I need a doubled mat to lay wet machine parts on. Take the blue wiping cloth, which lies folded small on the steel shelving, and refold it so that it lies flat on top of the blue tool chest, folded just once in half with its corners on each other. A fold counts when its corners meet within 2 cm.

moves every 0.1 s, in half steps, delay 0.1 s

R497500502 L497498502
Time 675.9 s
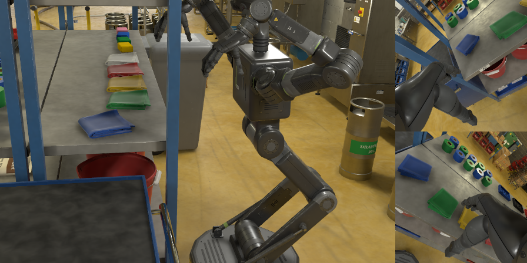C523 R481596694500600500401500483096t515488623i521606624m504606625r487607622l472604602e503566776 L523606623500600500598500517096t515512623i521394624m504394625r487393622l472396602e612595605

R497506502e491512496 L497504502e494512494
R496520500e476534491 L497518502e485532486
R494536501e465556488 L494534501499500498500e479552480
R491548501501500497500e462566488 L491546501e476564479
R492554502e465566488 L494552501e477570481
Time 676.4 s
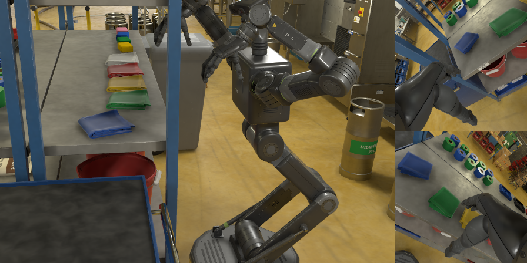C523 R481602694500600500401500483096t515488623i521606624m504606625r487607622l472604602e498573775 L523612623500600500598500518096t515512623i521394624m504394625r487393622l472396602e609602602

R497550502e471560490 L497548502e481568483
R499542503e476554491 L498542504e483560487
R501534502e480548491 L499534503e484552493
R502536503e479550489 L501534502e483554491
R502536503e479550489 L501536502e483558491
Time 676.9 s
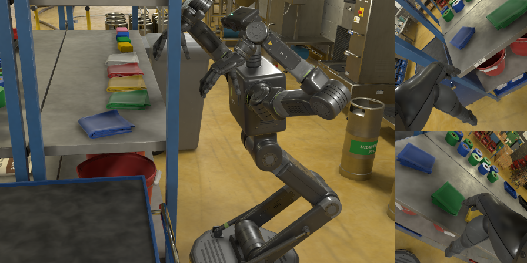C523 R480614694501600500402501483096t515488623i521606624m504606625r487607622l472604602e490589773 L522624623500600500598500518096t515512623i521394624m504394625r487393622l472396602e604618599

R502526503e485546486 L502526503e485550495
R504506502499500503500e492528486 L503508505e490530499
L505498504500500500500e497512499
hold
hold
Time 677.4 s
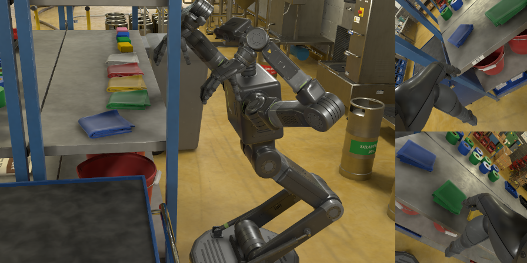C523 R481618694499600500401499483096t515488623i521606624m504606625r487607622l472604602e487598770 L523629623500600500598500517096t515512623i521394624m504394625r487393622l472396602e601628598

L497500502
L491500501500500500500
L460504503499496503500
L422510507497494507500
L402514507498492508500
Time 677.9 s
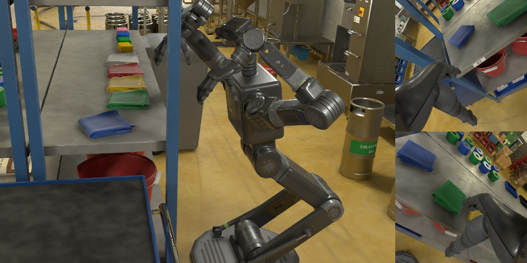C523 R481618694499600500401499483096t515488623i521606624m504606625r487607622l472604602e487598770 L518629623498600500598502519096t515512623i521394624m504394625r487393622l472396602e600626598

L399516506498492508500
L399516506496492509500
L399514506497490511500
L399514506497490511500
L400514508497492511500
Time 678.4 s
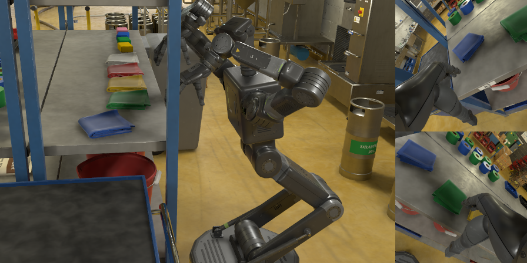C523 R481619694500600500401500483096t515488623i521606624m504606625r487607622l472604602e487598770 L490634625491600496596509527096t515512623i521394624m504394625r487393622l472396602e590610602

L400514508499492510500
L399514506499492510500
L399514506497492511500e416470515
L402514507497492511500e408494499
L401514505497490511500e401510489
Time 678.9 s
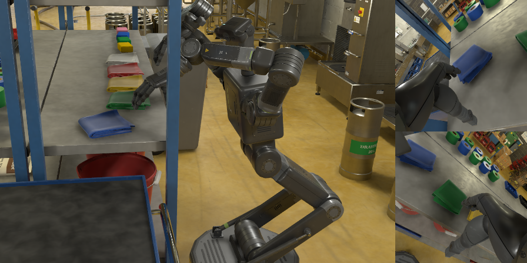C523 R480619694500600500401500483096t515488623i521606624m504606625r487607622l472604602e487598770 L461638626484598493592518534096t515512623i521394624m504394625r487393622l472396602e565597608

L401512505496490509500e400518492
L399512506496492509500e399524495
L406512507499492510500e407528500
L441506507500494507500e443520499
L481502504
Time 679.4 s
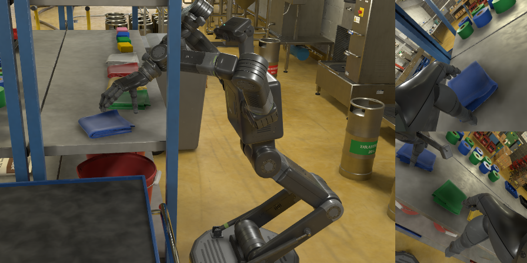C523 R480619694500600500401500483096t515488623i521606624m504606625r487607622l472604602e487598770 L437642627478597490588524540096t515512623i521394624m504394625r487393622l472396602e543601608

hold
hold
hold
L499498503
L499506503
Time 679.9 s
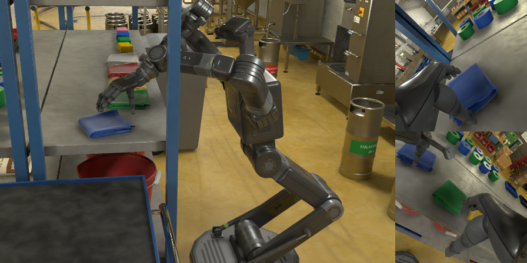C523 R481619694500600500402500483096t515488623i521606624m504606625r487607622l472604602e487598770 L436642627477597490588525540096t515512623i521394624m504394625r487393622l472396602e541602607

R502498503 L498520504500498500500
L498532504500496500500
L497536507498494501500
L499530505e487514494
L500514504500498500500
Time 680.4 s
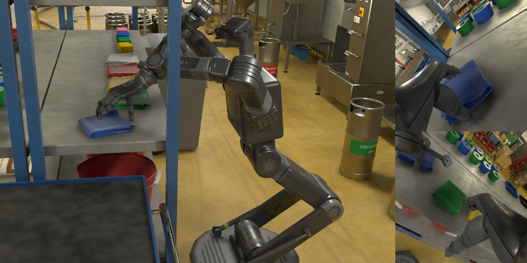C523 R480619694500600500401500483096t515488623i521606624m504606625r487607622l472604602e487598770 L435650628477597488587525543096t515512623i521394624m504394625r487393622l472396602e539603608

hold
hold
hold
L492500498
L484500493
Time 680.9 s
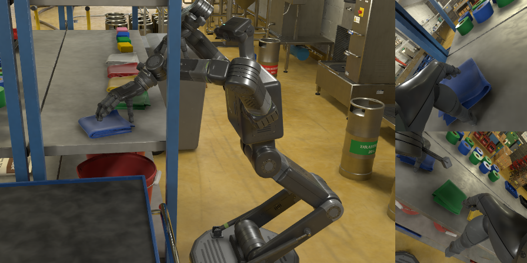C523 R481619694500600500401500483096t515488623i521606624m504606625r487607622l472604602e487598770 L435650628478597489586525544096t515513623i521394624m504394625r487393622l472396602e538605607

L479498492
L479496492t501496501i500502500m500502500r500502500l500501501
L488494495t500493502i500502501m500501500r500506500l500504502
L500490500500500500500t500486504i500506502m500504501r500507500l500505503e496510493
L505488504502500499500t500496501i500502501m500504500r500502500l500501501
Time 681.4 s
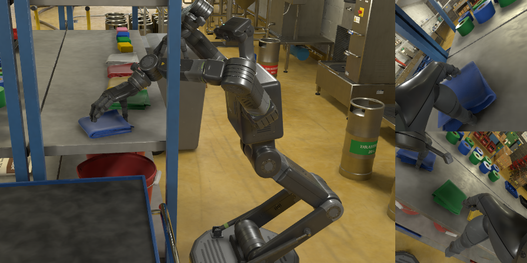C523 R480619694500600500401500483096t515488623i521606624m504606625r487607622l472604602e487598770 L430650626478597489587524544096t515510624i521396625m504395625r488398622l472399604e535605608

L505488504501500497500t500497500i500504500m500502500r500502500l500498499
L505488504501500497500t500501499m500504499l500501501
L506488506t500497500i500503500m500504500r500505500l500504502
L506492506i500503500m500505500l500503502
L508494505498500501500t500495501m500501501r500505500l501505502
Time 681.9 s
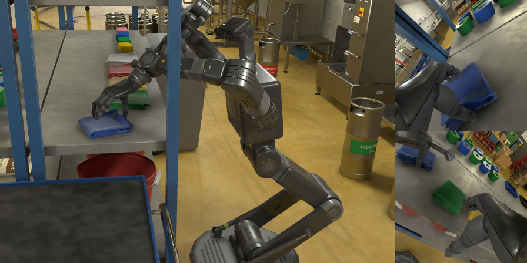C523 R480619694500600500401500483096t515488623i521606624m504606625r487607622l472604602e487598770 L431648626480597490587522544087t515504625i521402626m504402625r488402622l472402606e535606608

L508496505498500504500t500484501i500508501m500503500r500504500
L508498505t500497500i500503500m500505500r500504500l500502501
L509498507499500503500t500501499i500503500m500504500r500504500l499501500
L509498507498500504500t500502499i500501499m500505500r500505500l499502501
L508498505498500504500i500502499m500505499r500504500l500503501
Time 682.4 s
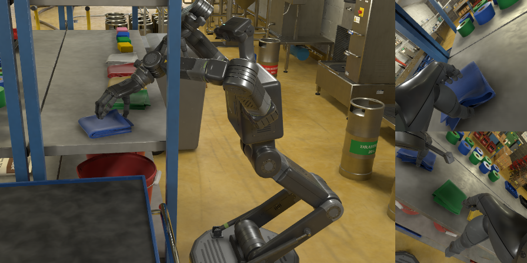C523 R480619694500600500401500483096t515488623i521606624m504606625r487607622l472604602e487598770 L433648627477597489586525544075t515497625i521409626m504407626r488409622l472408608e536605607

L508498505498500504500t500497500i500503500m500505500r500505500l500505501
L508498505t500496500i500505500m500505500r500504500
L509498507498500504500i500506500m500505500r500505500l500505500
L509498507t500497500m500505500r500504500
L508498505498500504500t500494500i500505500m500505500r500505500l500504500
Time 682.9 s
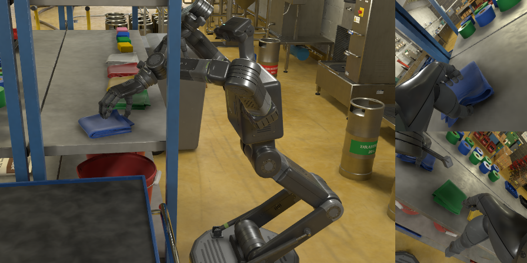C523 R480619694500600500401500483096t515488623i521606624m504606625r487607622l472604602e487598770 L435648628474596487585529543062t515493625i521415625m504415625r488416622l472416609e538605606

L508498505t500496500i500505500m500505500r500505500l500503500
L509498507499500503500t500495500i500505500m500505500r500505500l500504500
L509498507498500504500t500496500i500505500m500505500r500504500l500504500
L509498507498500504500t500494500i500505500m500505500r500505500l500504500
L509498507498500504500t500496500i500505500m500505500r500505500l500504500
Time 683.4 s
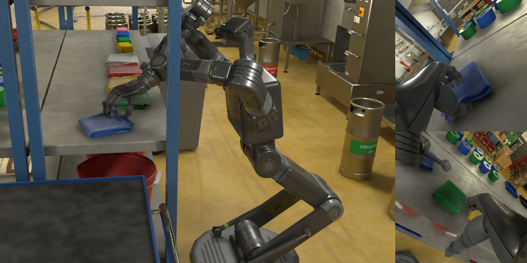C523 R480619694500600500401500483096t515488623i521606624m504606625r487607622l472604602e487598770 L436648629471595485585532543048t515486625i521423625m504423625r488424622l472422609e539605606

L508496505498500504500t500494500i500505500m500505500r500505500l500504500
L508498505499500503500i500505500m500505500r500504500l500504500
L508498505499500503500t500495500i500505500m500505500r500505500l500505500
L509498507498500504500t500495500i500505500m500505500r500504500l500505500
L509498507t500495500i500505500m500505500r500505500l500505500
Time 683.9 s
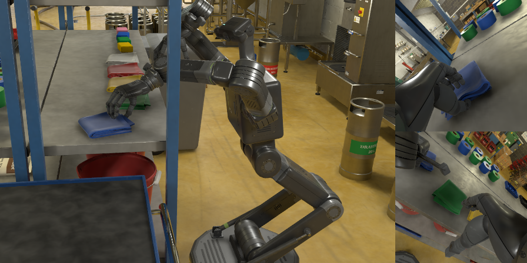C523 R480619694500600500401500483096t515488623i521606624m504606625r487607622l472604602e487598770 L438648629468594484584535542033t515479625i521431625m504431625r488431622l472428609e541605605

L502498503500500500500t500495500i500505500m500505500r500504500l500505500
L497498499502500496500t500494500i500505500m500505500r500505500l500506500
L496498500503500493500t500494500i500505500m500505500r500504500
L496498500503500493500t500494500i500505500m500505500r500505500l500506500
L496498500503500493500t500494500i500505500m500504500r500505500
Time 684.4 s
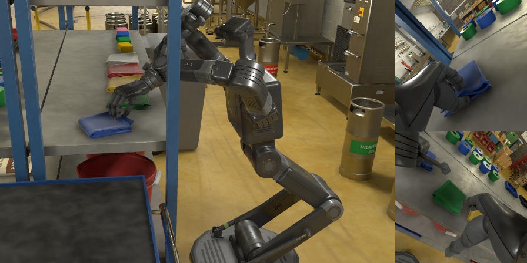C523 R480619694500600500401500483096t515488623i521606624m504606625r487607622l472604602e487598770 L437648629471595485584533543016t515470625i521439625m504439625r488438622l472437609e541605605

L497496499503500493500t500494500i500505500m500505500r500505500l501506500
L497496499503500493500t500494500i500505500m500505500r500505500l501506500
L496496500503500493500t500494500i500506500m500505500r500505500l500506500
Lt500493500i500506500m500505500r500505500l500506500
L501494502t500491499i500507499m500506499r500505500l500506500
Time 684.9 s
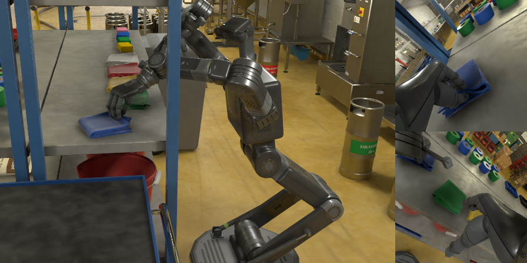C523 R480619694500600500401500483096t515488623i521606624m504606625r487607622l472604602e487598770 L436648629477597488586526544004t515464626i521445626m504445626r488446622l472446610e539605606

L497480499499500503500t500494499i500508498m500507499r500505500
L493462497499500505500t500490497m500503499r500505500
L491452496497500507500t501476491i499514495m500506496
L492454498496500505500t503463484i498520492m501509495
L495468499498500504500t504459480i497523490m501511494
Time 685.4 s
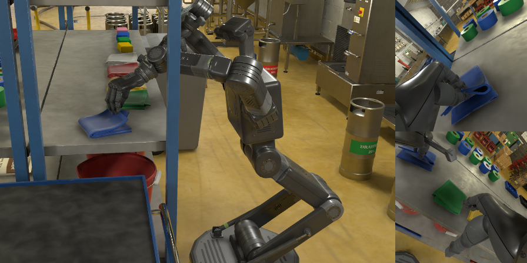C523 R480619694500600500401500483096t515488623i521606624m504606625r487607622l472604602e487598770 L434641628474596487585529543000t516464626i522447626m504449626r488453622l472451610e539603607

hold
hold
L502498503498500501500
hold
hold
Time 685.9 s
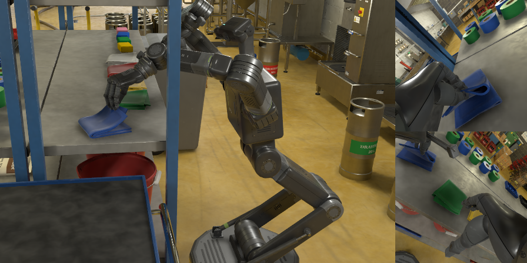C523 R480619694500600500401500483096t515488623i521606624m504606625r487607622l472604602e487598770 L434639627472595486585531543000t516463626i521447626m505449626r488453622l472451610e539603608

hold
hold
L502496503
L503494505
hold
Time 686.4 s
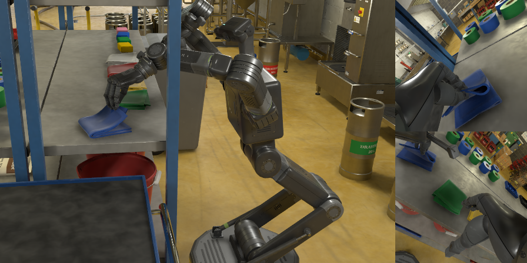C523 R480619694500600500401500483096t515488623i521606624m504606625r487607622l472604602e487598770 L434638627472595486585531543000t516463626i521447626m505449626r488453622l472451610e539602608

hold
hold
L507456503501512502500
L514416503501522502500
L524400505500526504500
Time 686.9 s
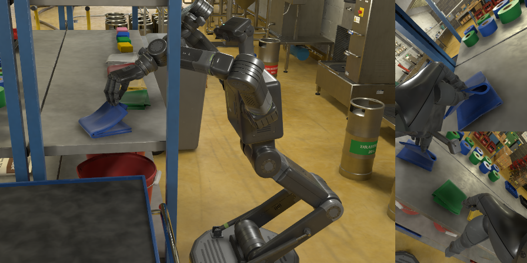C523 R480619694500600500401500483096t515488623i521606624m504606625r487607622l472604602e487598770 L434632628471595488587531538000t516463626i521447626m505449626r488453622l472451610e540602608

L529406506500526504500
L545418508498524504500e531510482
L561430513496524505500
L579444516494524506500
L596452520491526505500
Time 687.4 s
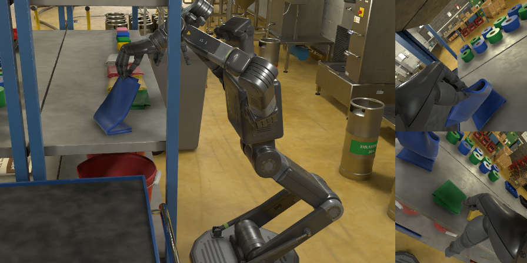C523 R480619694500600500401500483096t515488623i521606624m504606625r487607622l472604602e487598770 L446611630465593494592536517000t516463626i521447626m505449626r488453622l472451610e549603604

L601458521491526505500
L604458522492526507500
L602460519491524505500
L601464517491524505500
L605472512490522506500
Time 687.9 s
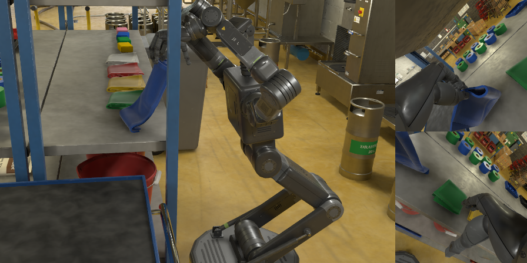C523 R481619694500600500401500483096t515488623i521606624m504606625r487607622l472604602e487598770 L473600634458591495590542492000t517462626i521447626m505449626r488453622l472451610e565611597

L607480504487520505500e536546479
L606486490485520506500
L597492475485518506500
L576494455484514505500
L556498438483512503500
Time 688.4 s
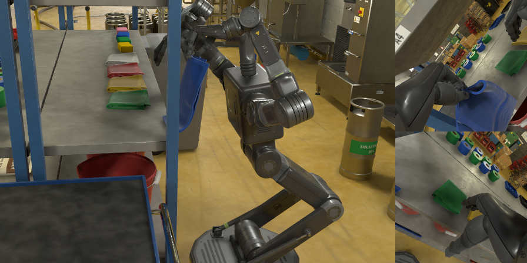C523 R481619694500600500401500483096t515488623i521606624m504606625r487607622l472604602e487598770 L500596630450586492584546471000t517462626i521446627m505449626r488453622l472451610e575624591

L541500420482510501500
L528500406482510501500
L522502401480510502500
L521502399480508502500
L513502401481508504500
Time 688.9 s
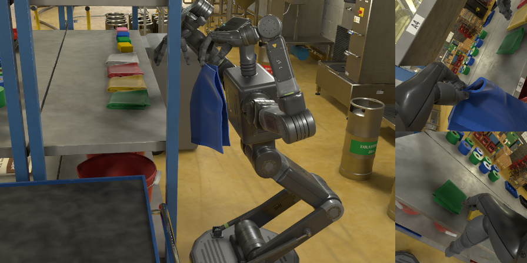C523 R481619694500600500401500483096t515488623i521606624m504606625r487607622l472604602e487598770 L509596606446583483579542455000t517462626i521446627m505450626r488453622l472451610e578636587

L500504407480510505500
L479508410479510503500
L461508414481508504500
L445510419481510504500
L434512425480510505500
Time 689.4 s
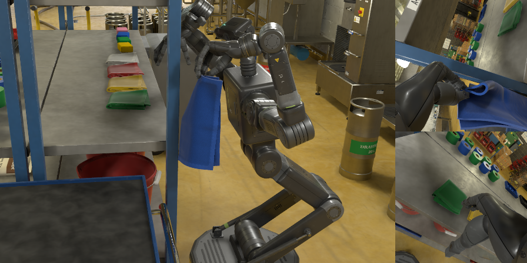C523 R481619694500600500401500483096t515488623i521606624m504606625r487607622l472604602e487598771 L504598580441577475573537442000t517462626i521446627m505450626r488453622l472451610e577639586

L424512436481510507500
L415512448481510511500e472486500
L411512467480510517500
L402512479480512521500
L400512488479512524500
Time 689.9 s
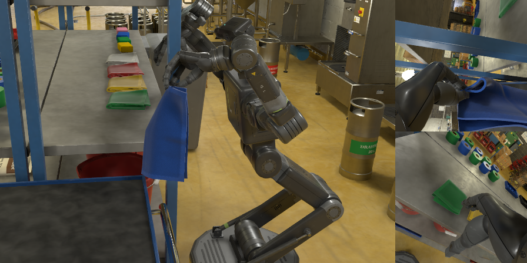C523 R481619694500600500401500483096t515488623i521606624m504606625r487607622l472604602e487598771 L481602565432566469563532429000t518462626i521446627m505450626r488453622l472451610e571634587

L398512493479512524500
L408512506481512527500
L418510519485512530500
L432510531487512533500
L441510542488512535500
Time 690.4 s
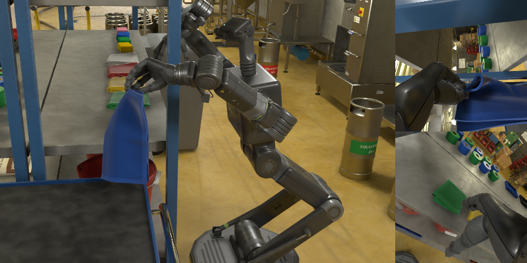C523 R480619694500600500401500483096t515488623i521606624m504606625r487607622l472604602e487598771 L455605565415543469547533418000t518462626i521446627m505450626r488453622l472451610e563633587

L446512546488512535500
L449510544489512532500
L470504527493508520500
L491500512
L503496505499500503500
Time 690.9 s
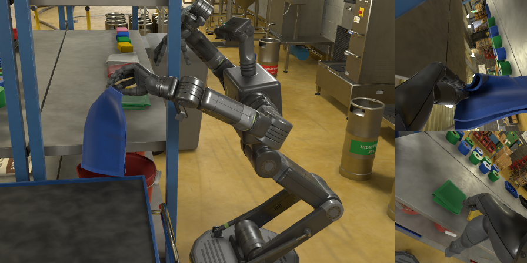C523 R480619694500600500401500483096t515488623i521606624m504606625r487607622l472604602e487598771 L442608574405518474531536412000t518461626i521445627m505450626r488453622l472451610e560639585

hold
hold
hold
hold
hold
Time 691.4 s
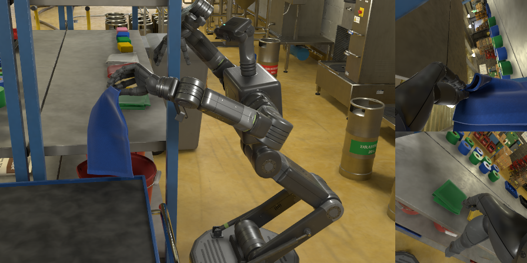C523 R480619694500600500401500483096t515488623i521606624m504606625r487607622l472604602e487598771 L443608574405518474531536412000t518461626i521445627m505450626r488453622l472451610e561640585

hold
hold
hold
hold
hold
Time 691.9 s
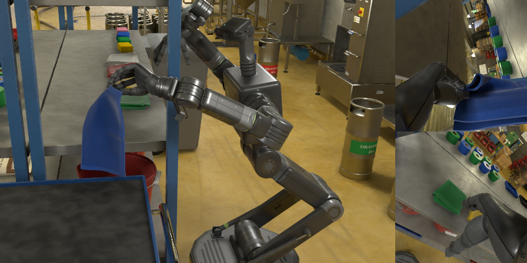C523 R480619694500600500401500483096t515488623i521606624m504606625r487607622l472604602e487598771 L443608574405518474531536412000t518461626i521445627m505450626r488453622l472451610e561640585

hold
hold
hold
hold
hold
